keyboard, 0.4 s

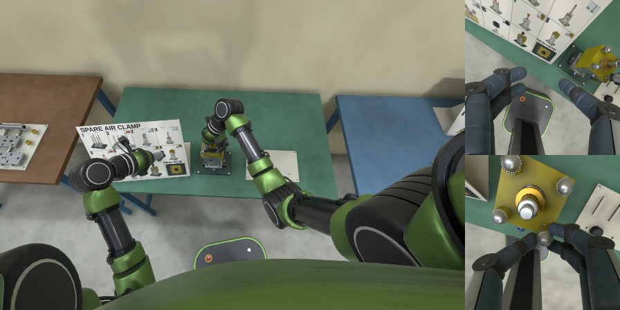R -64 790 423, 5 100 2, 91 -5 41, 9, tips 0 -13 144, 12 15 146, -12 11 146. L -274 660 301, -6 92 40, 88 -14 46, 39, tips 0 29 146, 12 -27 146, -12 -28 146. Base. Camera 1001, 0 89 45, 100 0 0

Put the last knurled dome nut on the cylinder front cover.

R> d1 f14 x9
